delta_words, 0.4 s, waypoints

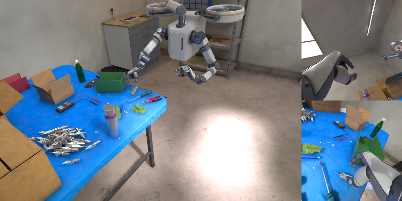R -210 793 1429, -8 95 -29, -96 0 26, 36, tips 15 22 125, 23 72 126, 6 72 125, -10 40 66, -21 39 60. L 138 667 1310, -95 0 -32, 0 100 -1, 7, tips 15 -31 124, 15 -62 125, 7 -44 74, -10 -40 66, -22 -39 59. Camera 1658, -4 56 82, 100 8 0

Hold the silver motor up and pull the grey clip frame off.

R right 1 down 15 away 5 tipaway 3 tipright 1 close 1t500500500i500499500m500500500r500500500l500500500 L down 1 close 1t500500500i500500500m500500500r500500500l501500500
